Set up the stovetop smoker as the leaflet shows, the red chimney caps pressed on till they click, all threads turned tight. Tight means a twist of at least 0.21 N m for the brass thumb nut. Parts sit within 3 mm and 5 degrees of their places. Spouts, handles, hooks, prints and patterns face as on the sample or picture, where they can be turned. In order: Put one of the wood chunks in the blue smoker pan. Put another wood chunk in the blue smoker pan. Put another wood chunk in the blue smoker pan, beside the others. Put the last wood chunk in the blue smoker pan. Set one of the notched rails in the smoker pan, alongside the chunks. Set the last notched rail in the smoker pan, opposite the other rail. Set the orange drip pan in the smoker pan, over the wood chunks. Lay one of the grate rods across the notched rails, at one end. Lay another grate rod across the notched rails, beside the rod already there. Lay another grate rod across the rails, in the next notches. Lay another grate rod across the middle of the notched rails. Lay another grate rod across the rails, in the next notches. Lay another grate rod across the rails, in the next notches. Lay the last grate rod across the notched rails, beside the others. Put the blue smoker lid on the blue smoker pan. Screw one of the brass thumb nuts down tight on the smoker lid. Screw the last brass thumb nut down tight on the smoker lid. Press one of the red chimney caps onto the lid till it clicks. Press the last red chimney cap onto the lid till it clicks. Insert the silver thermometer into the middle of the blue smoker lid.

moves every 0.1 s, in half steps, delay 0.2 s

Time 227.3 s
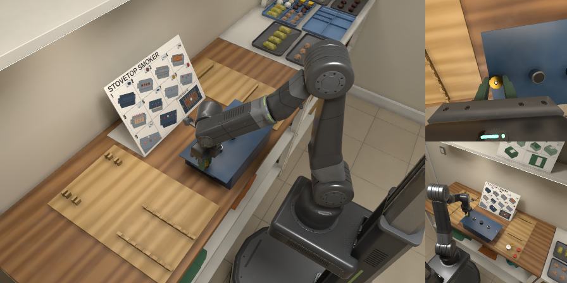C549 R507738427500600500568500574029e570614404

R502498498500610500500
R502498498500610500500
R502498498500612500500
R502498498500612500500
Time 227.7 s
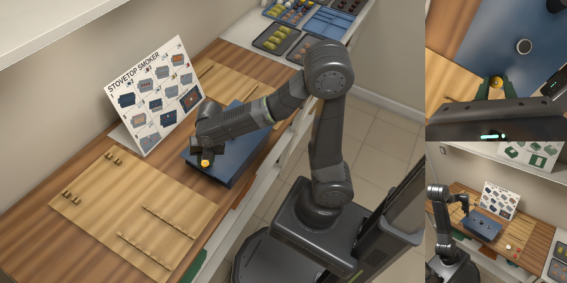C549 R507738427500600500600500500029e570614404

R502498498500612500500
R502498498498612500500
R502498498498610500500
R502500498500602500500
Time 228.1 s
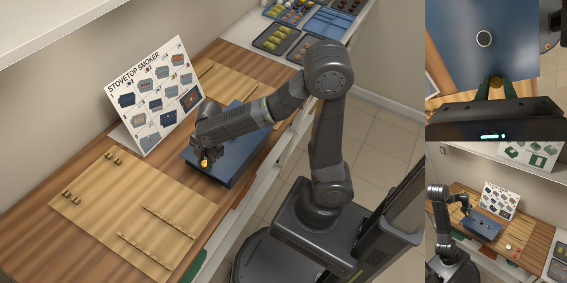C549 R507738427500600501574501433029e570614404

R502498498500566500500
hold
hold
hold
